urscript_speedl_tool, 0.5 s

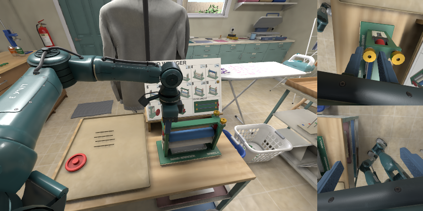R 391 215 90, 0 100 0, 42 0 -91, 110. L 33 353 342, -1 100 -1, -5 1 100, 30. Base. Head 21 36. Camera 563, 0 59 80, 100 0 0

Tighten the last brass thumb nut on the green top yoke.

speedl(in_tool([0.000, 0.000, 0.000, 0.00, 0.00, 0.00]), a=5) # right
rq_move(0) # right
speedl(in_tool([0.000, -0.001, -0.001, 0.02, -0.01, -2.12]), a=5) # left
rq_move(185) # left
set_base([0.000, 0.000, 0.000])
set_head([0.00, 0.00])
